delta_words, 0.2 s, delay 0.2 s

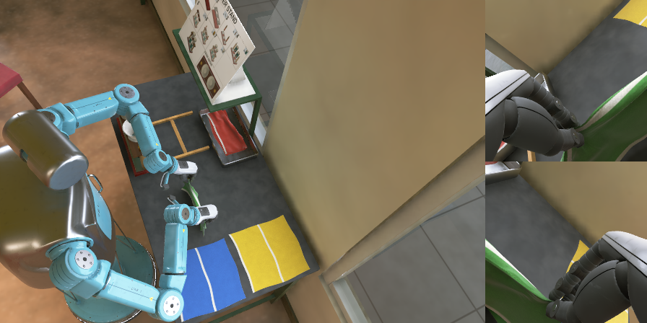R 8 1375 531, 5 100 2, 92 -5 39, 0, tips 14 28 124, 20 41 122, 5 41 122. L -72 1374 699, 5 100 2, -92 5 -39, 0, tips 16 -39 125, 22 -50 126, 4 -46 125. Base. Camera 1500, 9 86 50, 99 -10 0

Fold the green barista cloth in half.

R right 22 down 22 away 9 tipnear 1 tipleft 2t503525491i498488493m501497498 L right 22 down 22 away 9 tipleft 2t503468485i496520490m501509495
